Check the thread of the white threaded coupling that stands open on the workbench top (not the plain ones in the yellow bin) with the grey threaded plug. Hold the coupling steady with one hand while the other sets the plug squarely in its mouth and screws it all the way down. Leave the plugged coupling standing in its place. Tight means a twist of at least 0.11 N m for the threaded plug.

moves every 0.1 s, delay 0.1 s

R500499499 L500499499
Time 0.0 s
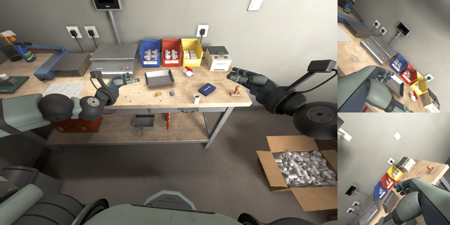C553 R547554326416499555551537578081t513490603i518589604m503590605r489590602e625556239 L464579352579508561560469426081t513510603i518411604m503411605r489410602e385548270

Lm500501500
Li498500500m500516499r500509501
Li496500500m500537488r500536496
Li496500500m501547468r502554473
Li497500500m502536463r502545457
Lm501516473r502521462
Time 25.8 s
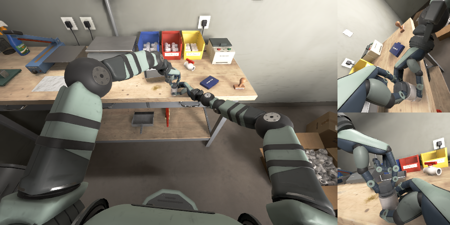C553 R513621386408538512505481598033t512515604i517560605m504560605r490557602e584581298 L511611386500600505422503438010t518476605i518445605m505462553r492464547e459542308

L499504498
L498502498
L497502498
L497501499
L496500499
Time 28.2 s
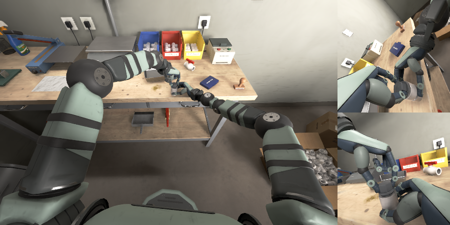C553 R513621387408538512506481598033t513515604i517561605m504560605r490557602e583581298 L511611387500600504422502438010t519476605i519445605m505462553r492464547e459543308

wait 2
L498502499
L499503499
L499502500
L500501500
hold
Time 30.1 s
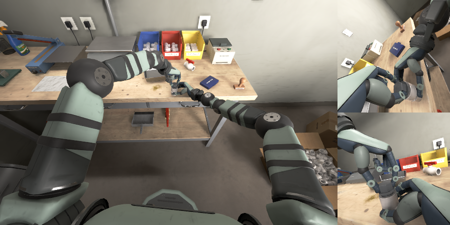C553 R513621386408538512505481598033t512515604i517561605m504560605r490557602e584581298 L511611386500600504422502438010t518476605i518445605m505462553r492464547e460543308

hold
L500498497
L499498497
L499500498
L499501498
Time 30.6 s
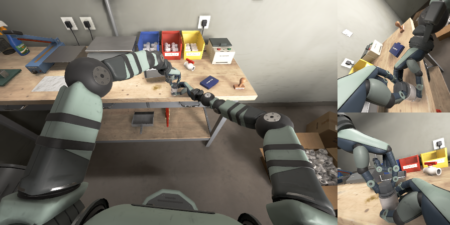C553 R509621388408538511504481598032t512515604i517560605m504560605r490557602e581581301 L507611388499600504422502437010t518476605i518445605m505462553r492464547e456542309

L500502498
Rt502525493i500487497r500497499 L500503498
L499504499
hold
L499502498
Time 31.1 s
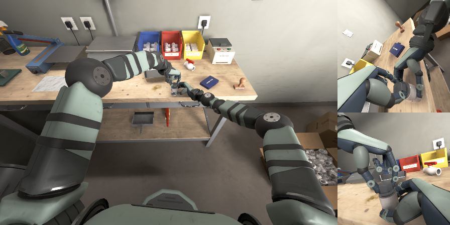C553 R513621386408538512506481598033t513515604i518561605m504560605r490557602e584581298 L511611386500600505422503438010t518476605i518445605m505462553r492464547e459542308

L498501497
L497501497
L497500498
L498500498
L499501498
L499502499
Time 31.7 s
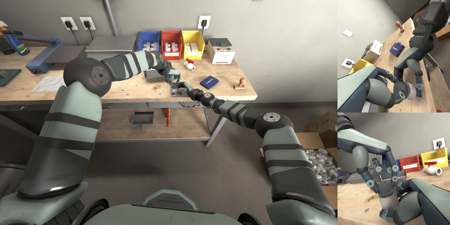C553 R513621386408538512505481598033t513515604i518560605m504560605r490557602e583581298 L511611386500600505422503438010t518476605i518445605m505462553r492464547e459542308

L499502499
hold
L498503498
L497502499
L496501500
hold
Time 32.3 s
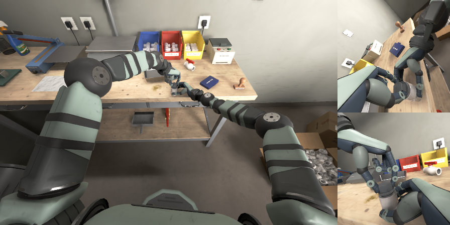C553 R513621386408538512505481598033t513515604i518561605m504560605r490557602e583581298 L511611386500600505422503438010t518476605i518445605m505462553r492464547e459542308

L497500500
L498499500
hold
L499498500
L499499499
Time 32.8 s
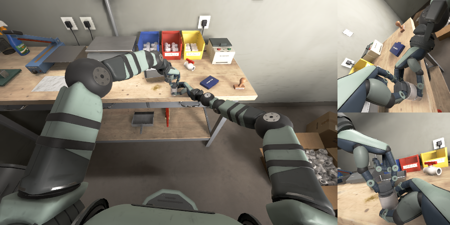C553 R513621386408538512505481598033t513515604i518561606m504560605r490557602e583581298 L511611386500600504422503438010t518476605i519445605m505462553r492464547e459543308

L499500499
L499501499
L499502499
L499503499
L499503498
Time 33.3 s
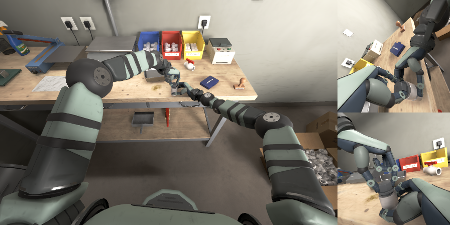C553 R513621386408538512505481598033t513516604i517561606m504560605r490557602e583581298 L511611387500600504422503438010t519476605i519445605m505462553r492464547e459543308

L500502498
L499501498
Rt500525493i500486496m500492497r500498500 L498501499
hold
L498502499
L499502498
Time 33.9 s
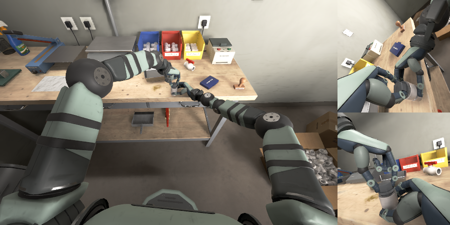C553 R513621386408538512505481598033t513516604i518561605m503560605r490557602e583581298 L511611387500600504422503438010t519476605i519445605m505462553r492464547e459543308

L499503498
L499502498
L499501498
hold
L500500498
hold
L500499497
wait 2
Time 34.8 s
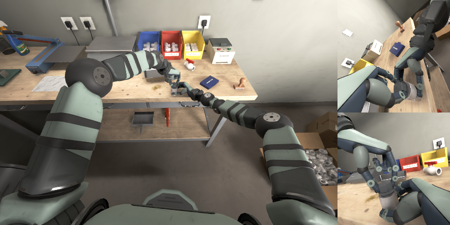C553 R513621386408538512505481598032t513515604i518561605m503560605r490557602e583581298 L511611386500600504422502438010t518476605i518445605m505462553r492464547e459542308

L499500499
L499501499
L499502499
hold
L500503498
L499502498
L499501499
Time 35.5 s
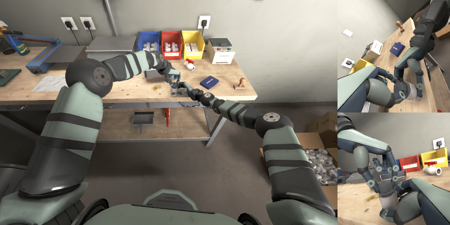C553 R513621386408538512505481598032t513516604i518561605m503560605r490557602e583581298 L511611386500600505422503438010t518476605i518445605m505462553r492464547e459543308

L499501498
L499500498
L498499498
hold
L499499499
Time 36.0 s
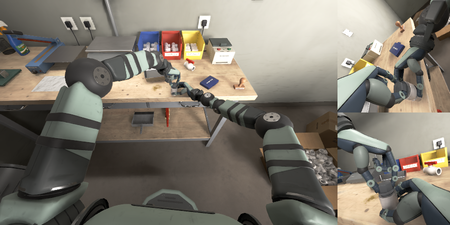C553 R513621386408538512505481598032t513515604i518561605m503560605r490557602e583581298 L511611386500600504422502438010t518476605i518445605m505462553r492464547e459542308

hold
Lt500477491i498522491
Lt500480493i498521492
L499499499500501500500t500491498i499508498
L498499499500502500500t502500500i505500500
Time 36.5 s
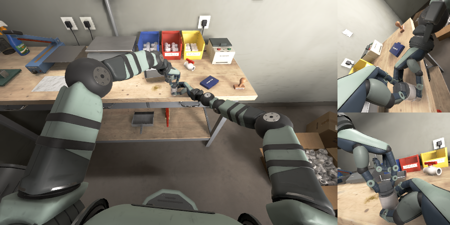C553 R513621386408538512505481598033t513516604i518561605m503560605r490557602e583581298 L511611386500600504421502438010t517476605i514445605m505462553r492464547e459542308

L498499499500502500500t501501500i504500500
Lt501501500i503500500
Lt500501500i501500500
Lt500501500
Lt494498500i498499500m500501507r500502506
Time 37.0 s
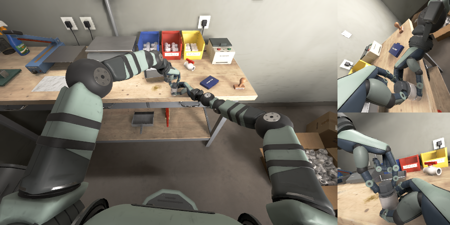C553 R513621386408538512505481598032t513516604i518561605m503560605r490557602e583581298 L511611386500600504420502440013t519478605i519442606m505462553r492464547e459543308

L501499497501501500500t494495500i494497500m500501510r500502508
L502498495501503500500m500501508
L502498495t498499500
Lt499496498i499504499
L500499498t500492497i500509498m500500498r500500498
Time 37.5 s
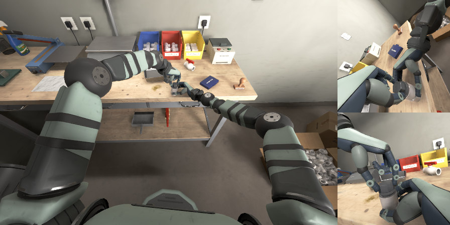C553 R513621386408538512506481598032t513516604i518561605m503560605r490557602e584581298 L511611385500600505419503442012t513475605i513439606m505464562r492466555e459542308

Rt500525494r500496499 Lt501489496i501511497m500500497
Lt501488497i501512498m500500501r500500501
Lt500498500i500501500m500500503r500500503
Lt500505500i500494500m500500504r500500504
Lm500499503
Lt501504500m500499503r500500502
Li499498500r500500502
